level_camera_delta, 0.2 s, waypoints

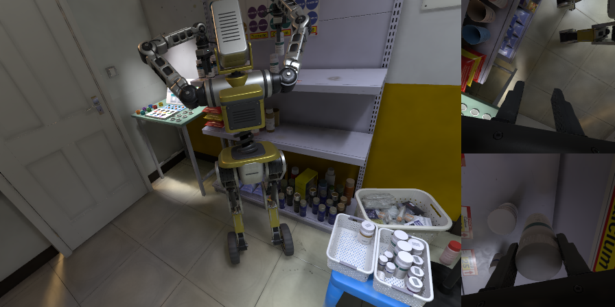R 273 162 1488, 2 99 16, 29 -16 94, 51. L -166 245 1276, 0 100 0, -32 0 -95, 39. Base. Camera 1448, -8 53 84, 99 15 0

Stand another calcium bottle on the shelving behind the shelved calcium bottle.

R502604517482523505490 L500500500500500501500 B500500500
